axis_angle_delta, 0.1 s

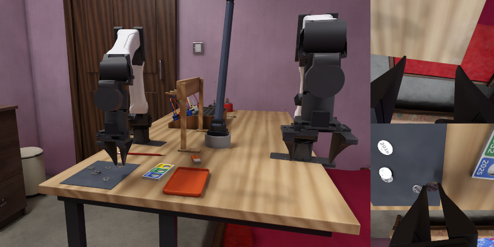R 398 -182 44, 13 2 -99, -30 95 -2, 19. L 396 296 111, 0 2 -100, -5 100 2, 75. Camera 1033 237 304, -92 -33 -20, -34 94 0

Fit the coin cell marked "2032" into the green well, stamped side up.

right position: -2.2 3.4 0.0; rotation: -0.16 0.43 0.89 6.3; gripper: 1.7
